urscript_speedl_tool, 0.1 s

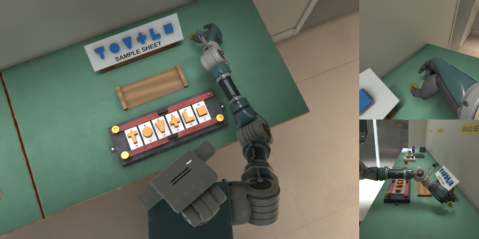R 81 1416 764, -51 71 48, 68 0 73, 31, tips 15 15 124, 15 78 125, 6 43 74, -10 40 66, -22 39 60. Base. Camera 1485, 0 96 27, 100 0 0

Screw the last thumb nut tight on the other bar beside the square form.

speedl(in_tool([-0.015, -0.017, 0.080, 0.09, 0.03, -0.05]), a=5)
rq_move(173)
set_thumb([0.000, 0.000, 0.000])
set_index([0.000, 0.000, 0.000])
set_middle([0.000, 0.000, 0.000])
set_ring([0.000, 0.000, 0.000])
set_little([0.000, 0.000, 0.000])
set_base([0.000, 0.000, 0.00])
